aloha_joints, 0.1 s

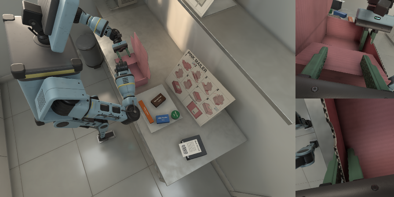R joints 67 21 -75 109 -128 91 -10, 361 -22 24, -1 14 -99, 100 -1 -1, 12. L joints 72 52 -86 89 -16 48 -116, 442 134 88, -1 -98 -19, -100 1 0, 61. Torso joints 453. Base. Camera 235 -677 1071, 19 39 -90, 90 -44 0
[1.255, 0.910, -1.501, 1.546, -0.276, 0.846, -2.027, 0.55, 1.161, 0.374, -1.308, 1.904, -2.230, 1.590, -0.179, 0.11, 0.453, 0.000, 0.000, 0.000]

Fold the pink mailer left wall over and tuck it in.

[1.251, 0.908, -1.512, 1.534, -0.291, 0.833, -2.030, 0.55, 1.166, 0.372, -1.305, 1.902, -2.228, 1.592, -0.181, 0.14, 0.452, 0.000, 0.000, 0.000]
